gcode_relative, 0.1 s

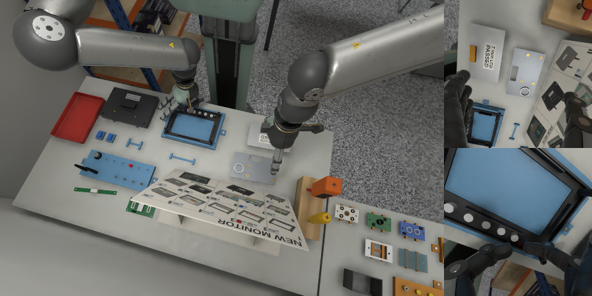R 252 -77 44, 6 -11 -99, 57 -81 13, 13, tips 0 -16 129, 23 101 130, 0 14 131, -23 100 132. L 383 261 186, -1 1 -100, 98 19 -1, 126, tips 0 76 145, 23 -74 147, 0 -74 147, -23 -74 147. Base. Camera 642 184 789, -33 -11 -94, -26 97 -2

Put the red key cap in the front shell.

T1 G91 G1 X12.1 Y-5.9 Z7.0 A0.2 B-0.2 C-4.7 S14.5
